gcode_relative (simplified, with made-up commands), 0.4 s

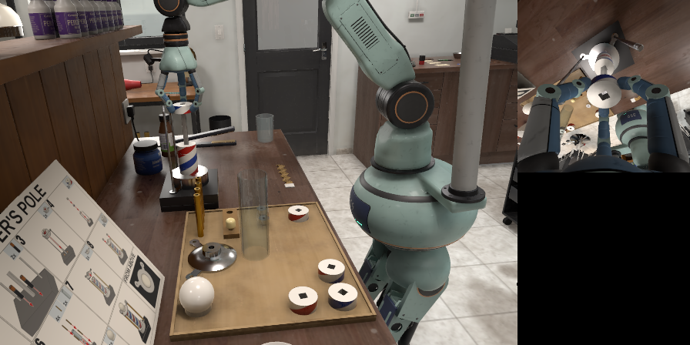R 558 -54 261, 1 0 -100, -86 -51 -1, 44, tips 0 -29 147, 26 15 146, -26 16 146. Base. Camera 454 982 494, -8 -92 -39, -99 10 -3

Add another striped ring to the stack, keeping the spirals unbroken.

G91 G1 X-0.1 Y-0.6 Z-51.1 A0.0 B0.0 C0.0 S29.5
M100 (middle) 0.1 1.5 -0.3
